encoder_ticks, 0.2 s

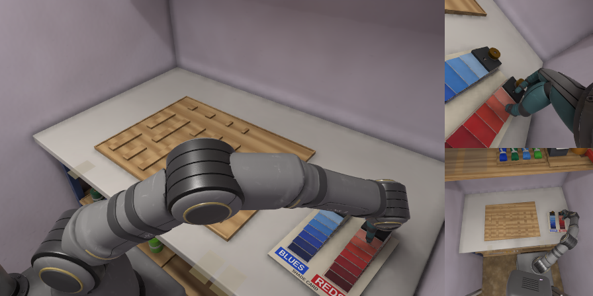R joints 57 46 22 77 19 33 -60, 524 -323 60, 0 0 -100, 100 0 0, 19, tips 13 15 104, 13 58 105, 6 37 62. Torso joints 514. Base. Camera -14 -384 651, 58 53 -62, 65 -76 -4
2702,2574,2295,2922,2262,2427,1371,19,13,15,104,13,58,105,6,37,62,514,0,0,2048

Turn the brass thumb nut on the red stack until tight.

2668,2580,2285,2909,2254,2424,1398,20,13,15,104,13,60,105,6,37,61,514,0,0,2048
